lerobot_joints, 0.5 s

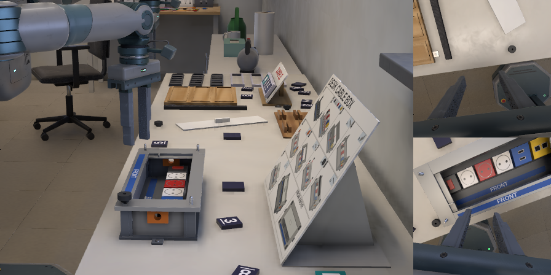R joints 104 65 -101 124 -85 89 89, 484 -348 133, 1 -1 -100, -50 -86 1, 46. L joints 122 65 -113 130 -77 87 62, 444 336 179, 0 0 -100, 0 -100 0, 70. Torso joints 598. Base. Camera 669 -1714 533, -2 96 -28, 100 2 0
{"right_j1.pos": 104.2, "right_j2.pos": 65.1, "right_j3.pos": -100.8, "right_j4.pos": 124.1, "right_j5.pos": -84.6, "right_j6.pos": 88.8, "right_j7.pos": 88.5, "right_grip.pos": 36, "left_j1.pos": 121.5, "left_j2.pos": 65.3, "left_j3.pos": -112.7, "left_j4.pos": 130.0, "left_j5.pos": -76.6, "left_j6.pos": 86.8, "left_j7.pos": 61.6, "left_grip.pos": 54, "t1.pos": 597.9, "forward.pos": 0.0, "left.pos": 0.0, "turn_left.pos": 0.0}

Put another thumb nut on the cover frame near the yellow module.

{"right_j1.pos": 99.1, "right_j2.pos": 45.3, "right_j3.pos": -100.2, "right_j4.pos": 127.1, "right_j5.pos": -87.1, "right_j6.pos": 82.8, "right_j7.pos": 91.6, "right_grip.pos": 36, "left_j1.pos": 121.3, "left_j2.pos": 65.4, "left_j3.pos": -112.8, "left_j4.pos": 130.1, "left_j5.pos": -76.9, "left_j6.pos": 86.6, "left_j7.pos": 61.8, "left_grip.pos": 54, "t1.pos": 600.4, "forward.pos": 0.0, "left.pos": 0.0, "turn_left.pos": 0.0}
